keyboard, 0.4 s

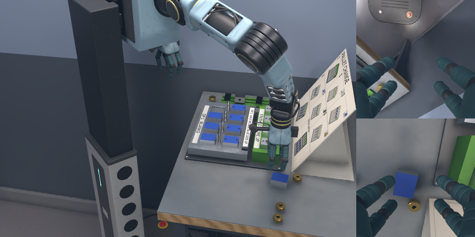R 280 885 1107, 0 100 0, 13 0 99, 52, tips 18 -34 131, 19 34 131, -19 34 131, -19 -34 131. L -58 817 1607, 0 100 0, -59 0 81, 52, tips 19 34 131, 19 -34 131, -19 -34 131, -19 34 131. Base. Camera 922, -2 55 84, 100 3 0

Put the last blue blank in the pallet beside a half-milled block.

R> d5 f18 s10 e5 L> x1
